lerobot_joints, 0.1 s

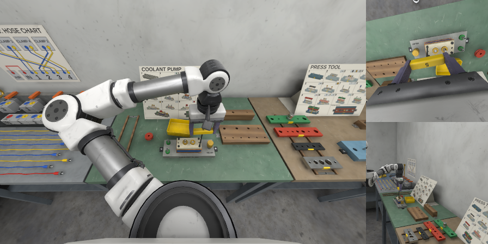R joints -56 101 66 135 64 98 93, 535 -77 183, 0 0 -100, -7 100 0, 79. Torso joints 623. Base. Head 0 49. Camera 248 0 562, 66 0 -75, 0 -100 0
{"j1.pos": -56.1, "j2.pos": 101.5, "j3.pos": 65.8, "j4.pos": 134.9, "j5.pos": 64.3, "j6.pos": 98.0, "j7.pos": 92.6, "grip.pos": 72, "t1.pos": 623.3, "forward.pos": 0.0, "left.pos": 0.0, "turn_left.pos": 0.0, "pan.pos": 0.0, "tilt.pos": 48.7}

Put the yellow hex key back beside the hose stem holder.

{"j1.pos": -56.2, "j2.pos": 101.0, "j3.pos": 65.7, "j4.pos": 135.0, "j5.pos": 64.5, "j6.pos": 97.9, "j7.pos": 93.6, "grip.pos": 63, "t1.pos": 623.2, "forward.pos": 0.0, "left.pos": 0.1, "turn_left.pos": 0.0, "pan.pos": 0.0, "tilt.pos": 48.7}
